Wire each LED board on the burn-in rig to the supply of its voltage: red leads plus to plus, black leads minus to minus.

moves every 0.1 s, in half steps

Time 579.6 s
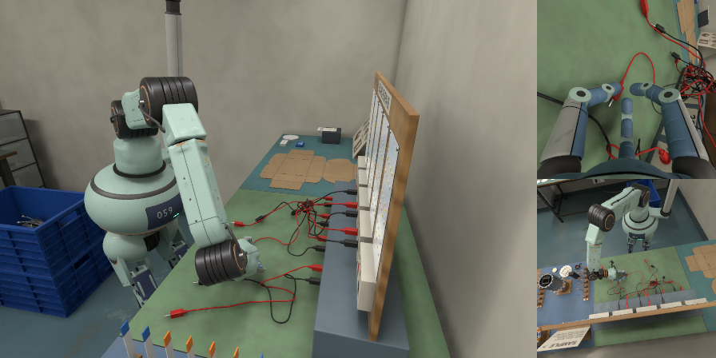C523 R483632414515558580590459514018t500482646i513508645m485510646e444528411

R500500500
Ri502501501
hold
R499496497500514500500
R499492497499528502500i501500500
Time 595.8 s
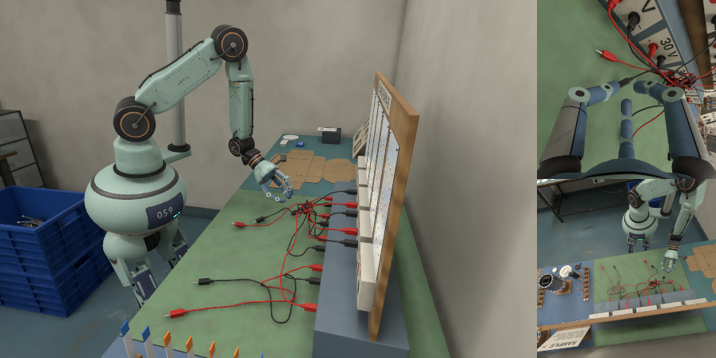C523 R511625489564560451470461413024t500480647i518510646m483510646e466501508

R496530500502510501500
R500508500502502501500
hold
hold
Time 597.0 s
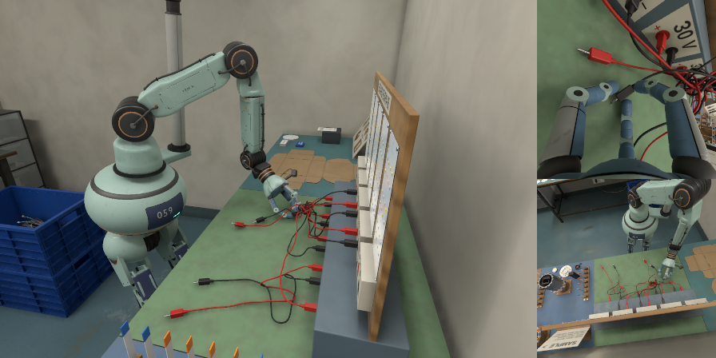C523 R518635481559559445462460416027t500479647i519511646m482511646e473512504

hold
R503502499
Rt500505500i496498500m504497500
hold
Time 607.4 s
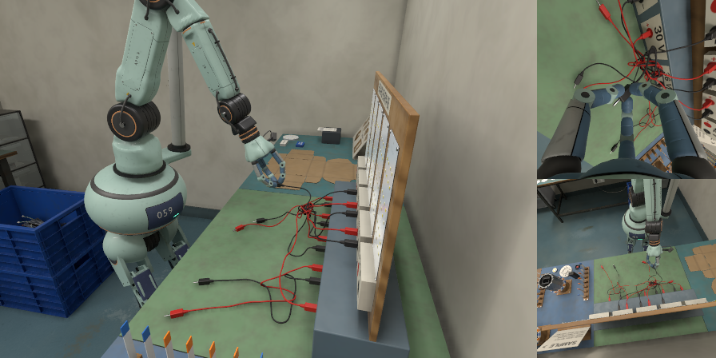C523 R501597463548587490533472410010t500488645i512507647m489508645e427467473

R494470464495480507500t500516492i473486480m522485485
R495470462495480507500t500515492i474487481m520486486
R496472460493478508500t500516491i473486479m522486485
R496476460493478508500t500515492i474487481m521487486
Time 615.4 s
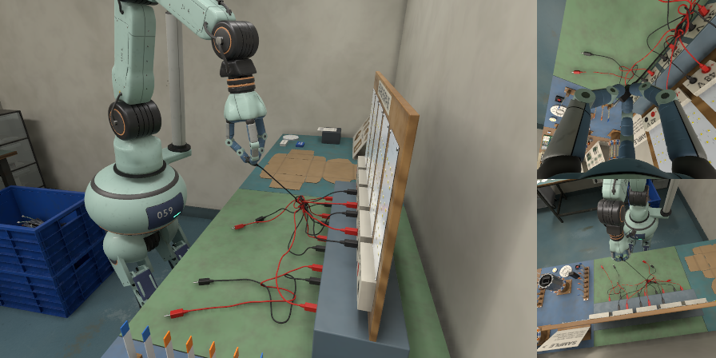C523 R486561417510599495597489479010t500489645i511507647m489508645e416464467

R489488494
R490488492t501520488i463481463m527479478
R492488493
R492488493
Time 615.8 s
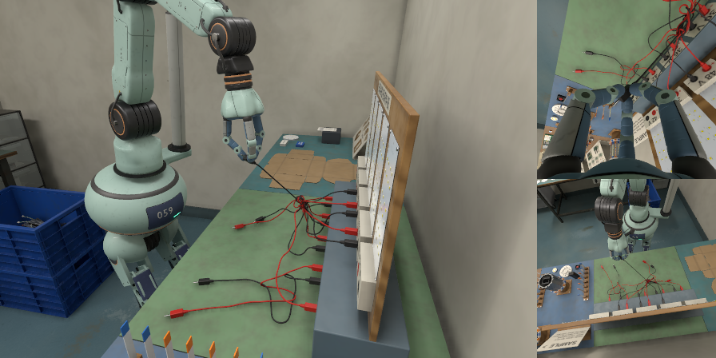C523 R485560416510599495597489479010t500489645i511507647m489508645e414464468

R490486492
R490486492
R490486492502500501500
R488486491
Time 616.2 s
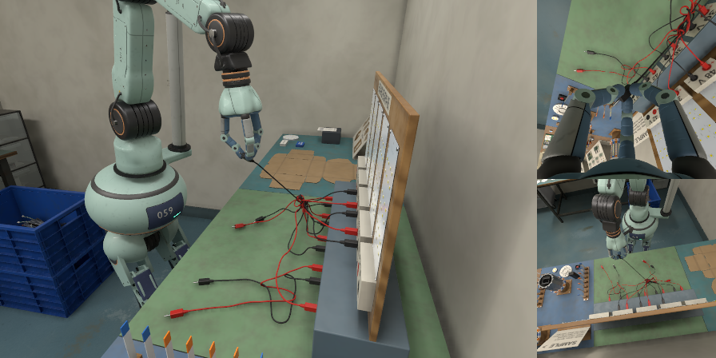C523 R484558415510599496597489479010t500489645i511507647m489508645e414464468

R489486489
R498500499
R501502503
hold
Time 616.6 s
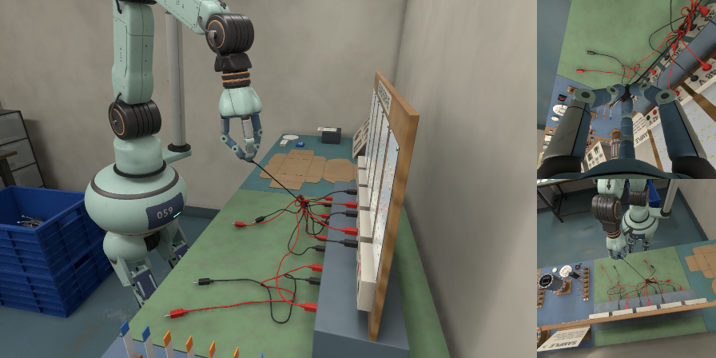C523 R484559415510599496597489479010t500489645i511507647m488508645e414464468

Rt501520488i463480462
hold
hold
hold
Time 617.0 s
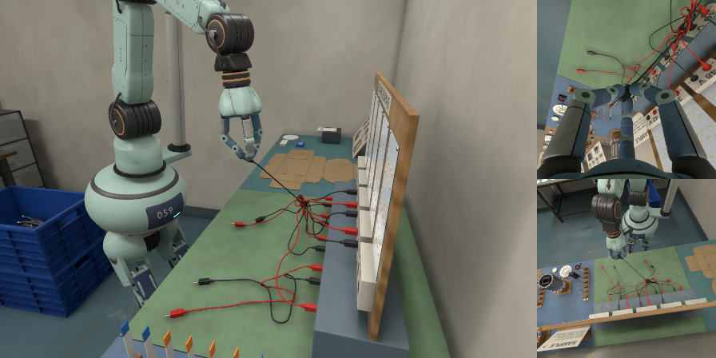C523 R484559415510599496597489479010t500489645i511507647m488508645e414464468

hold
hold
hold
R497494497
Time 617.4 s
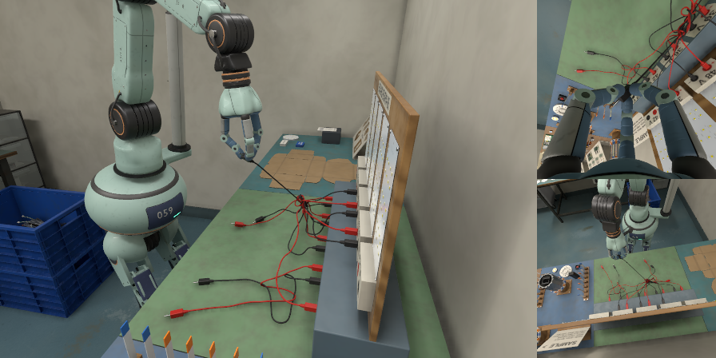C523 R484559415510599496597489479010t500489645i511507647m488508645e414464468

R495492496
R493492495
R493492495498500499500
R494492493
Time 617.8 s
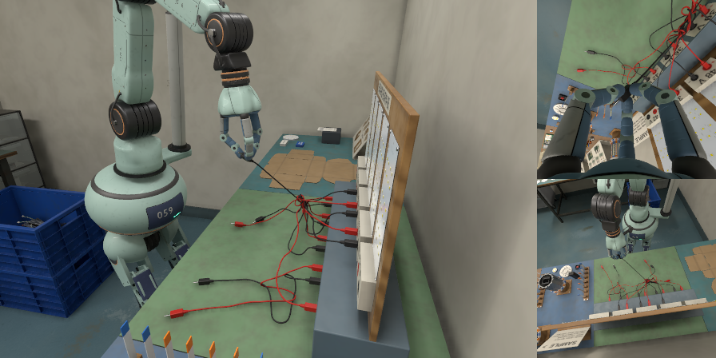C523 R484558414510599496597489479010t500489645i511507647m488508645e414463468

R494490493
hold
R493490495
R491490495
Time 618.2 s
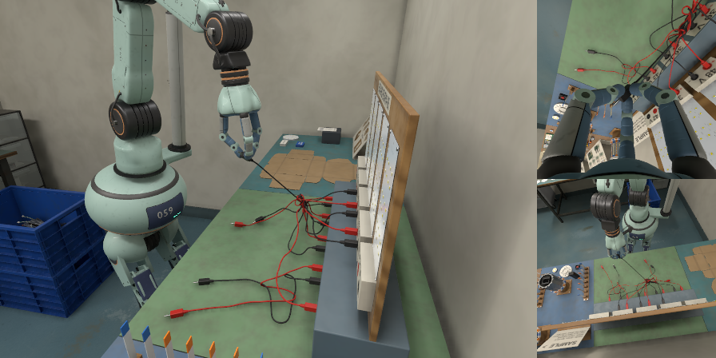C523 R484558414510599496597489479010t500489645i511507647m489508645e414463468

R492490493t501520489i463480461
R492488493
R492488493
R491488495
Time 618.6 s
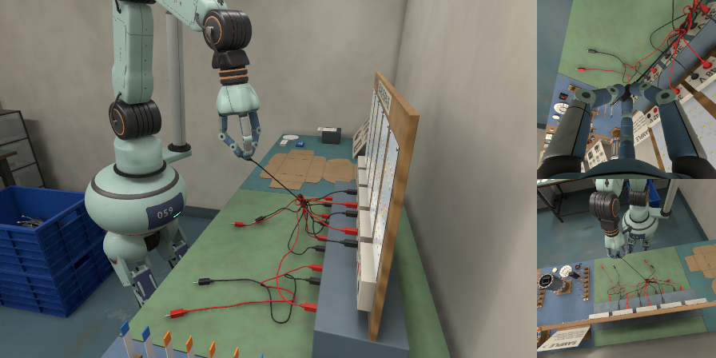C523 R483557414510599496597489479010t500489645i511507647m489508645e413463468

R489488494t501519488m526480479
R498500499
R500500500
Rt501519489i463480462m526480480
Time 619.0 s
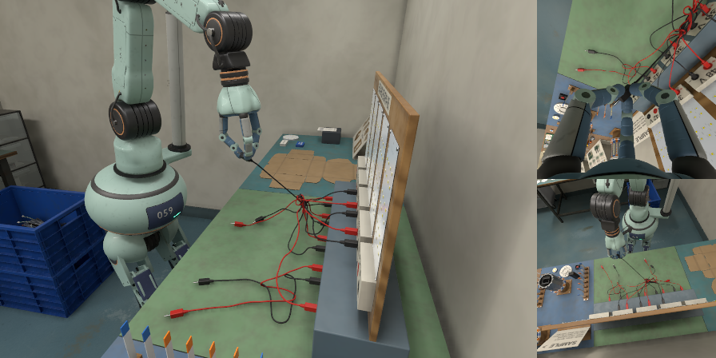C523 R483558414510599496597489479010t500489645i511507647m488508645e414463468

hold
hold
hold
R508510486510492495500
R521532472521482491500
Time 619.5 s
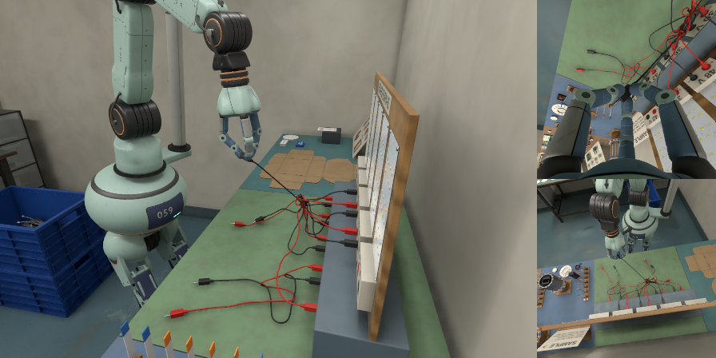C523 R484558414511599497597489479010t500489645i511507647m488508646e415464466

R535554458525478490500
R545570449527478491500
R547578443529478492500t501519489i466482464m527482480
R547580438528478493500t501519489i469483467
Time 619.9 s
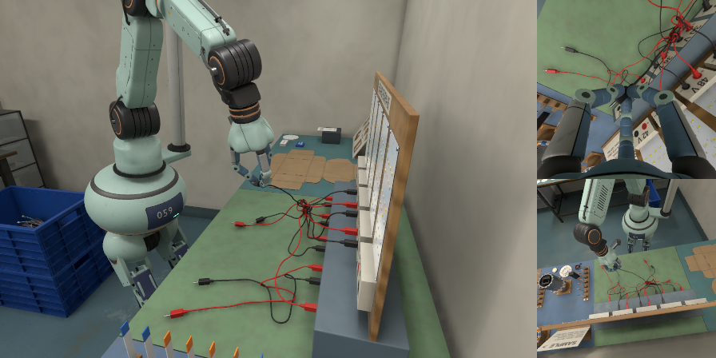C523 R493573403516596521599485494007t500488645i507505645m487507646e429476448

R543576437526480495500
R538570438526480495500
R530556447525482497500
R521542461522484498500
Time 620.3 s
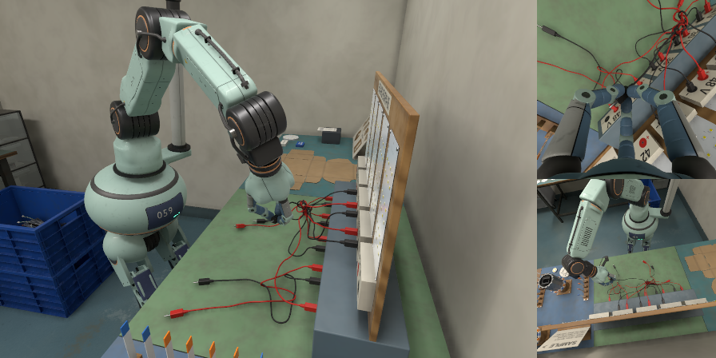C523 R501587391513590542598483506007t500488645i507505645m488507646e442499427

R510522480511490498500
Rt500516491i472484472m524483483
Rt500514493i475486476m521484486
Rt500511494i478487480m518486488
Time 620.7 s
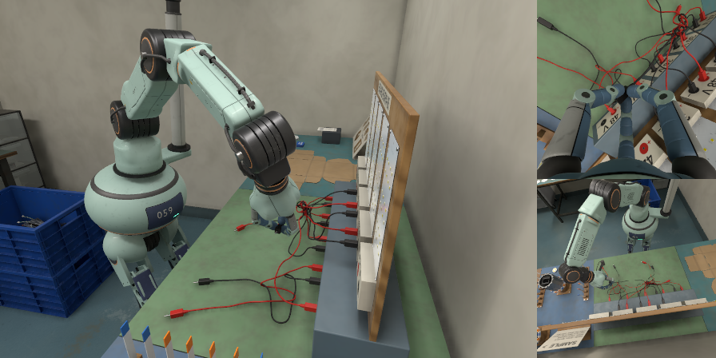C523 R502590389511587547598482510008t500488646i507505645m487507646e444506423

Rt500512494
Ri478488481
hold
R499498497
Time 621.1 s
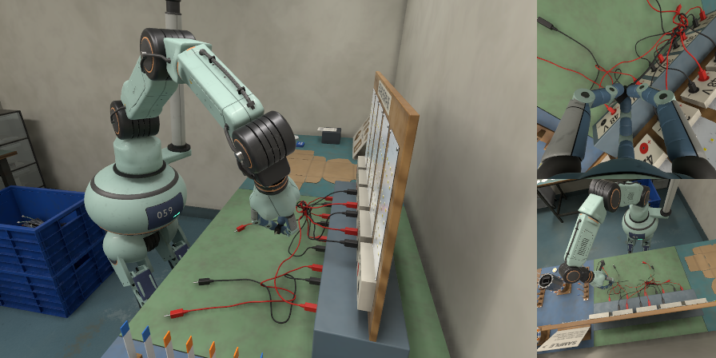C523 R503590389512587547598482510008t500487646i507505645m487506646e444506423

R498496493
R497496490t500514493i478488481
R495498490
R495498490
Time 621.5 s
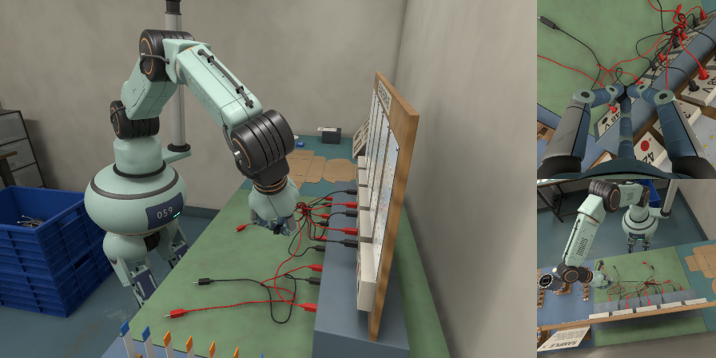C523 R502589387512587547598482510008t500487646i507505645m487506646e443507422

R496496488
R496496488
R495496490
R495496490t499514493i479487482m520486487
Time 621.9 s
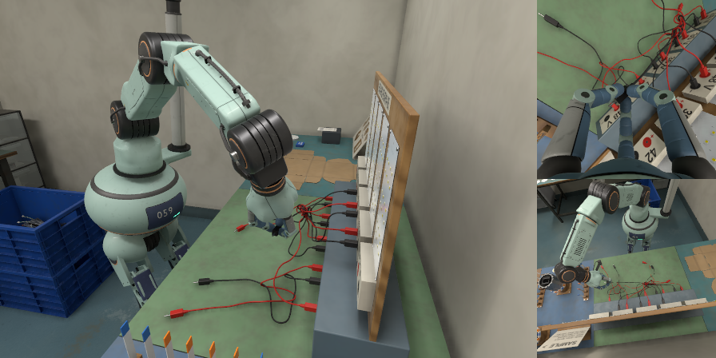C523 R501589385512587547598482510008t500487646i507505645m487506646e443508421

R496496488t499517491i477486479m523485484
R496496488t499519489i474484476m526483481
R496494488t499522487i472483473m528482478
R494494487t499522487
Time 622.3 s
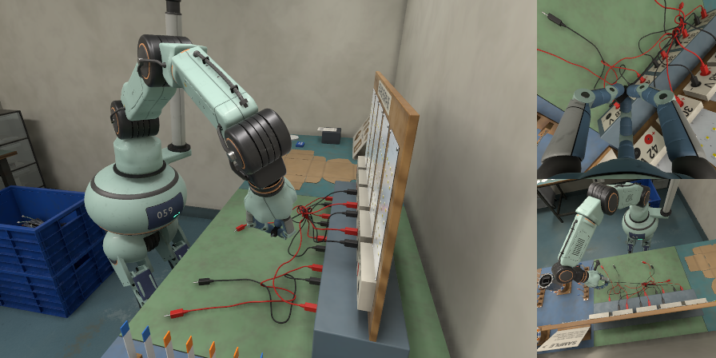C523 R501588383512587547598482510008t500487646i508505645m487506646e443509420

R494496487t499521487
R495496485t499521487m527481478
R495496485
R493494485
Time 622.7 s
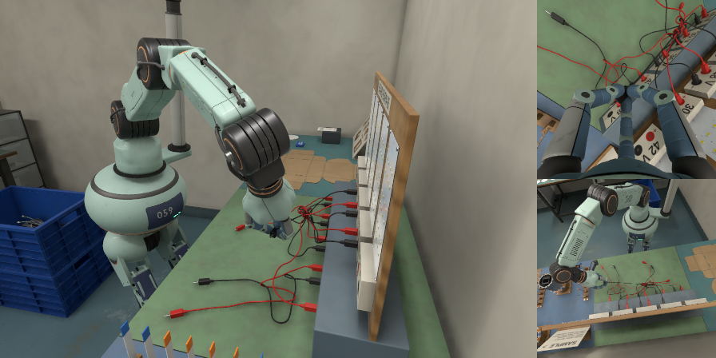C523 R500588381512587548598482510008t500488645i508505645m488507646e442510419

R493492485t499521487m528480477
R493492485t499521487
R494494483t499521487
R494494483t499521487
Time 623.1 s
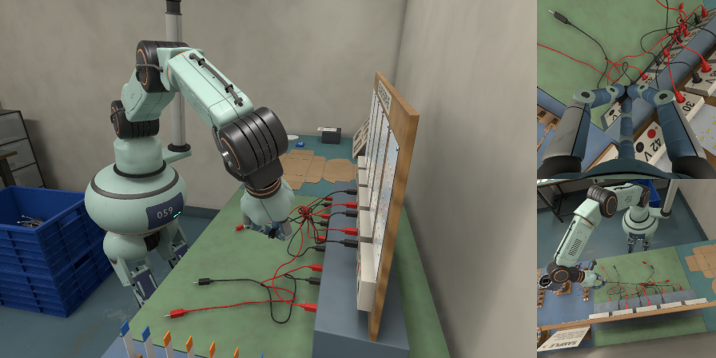C523 R499587379512587548598482510008t500488645i508505645m488507646e442512418

R492494482t499521487
R492492482t499521487i473482473
R492492482t499521487
R493494485t498521487
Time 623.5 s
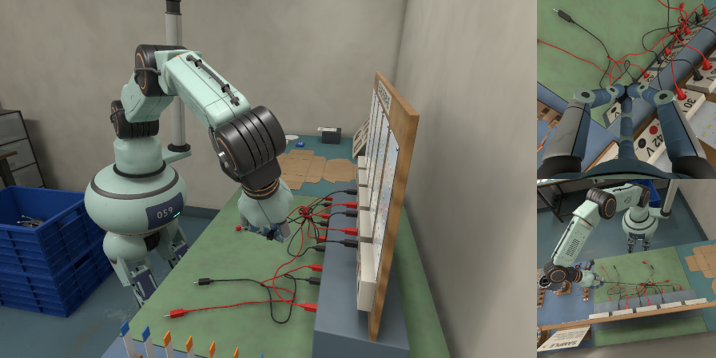C523 R498586377512587548598482510008t500488645i508505645m488507646e442514416

R493494485t498522487
R492492482t498522487
R492492482t498522486m528479476
R493494480t498521487
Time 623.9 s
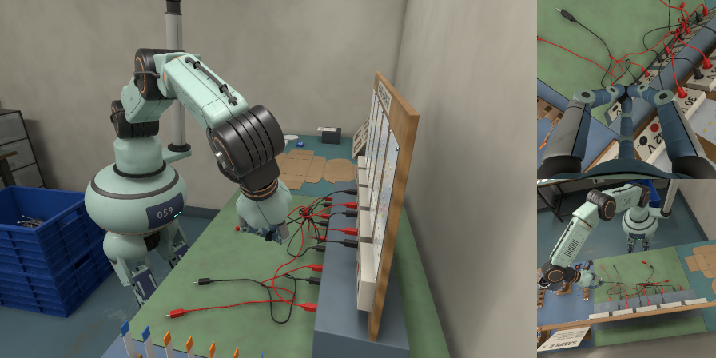C523 R498585375511587548598482510008t500488645i508506645m488507646e441515415

R491492479t498521487i473482474
R500502506t498522487i474482474
R504504512t498522487
Rt498522487
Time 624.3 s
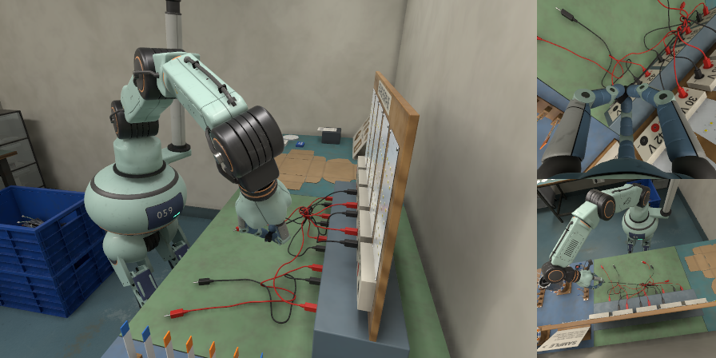C523 R498586375512587548598482509007t500488645i508505645m488507646e441515415

Rt498521487i474483475
Rt498521487
Rt498522487i475483475
R499498497t498522486
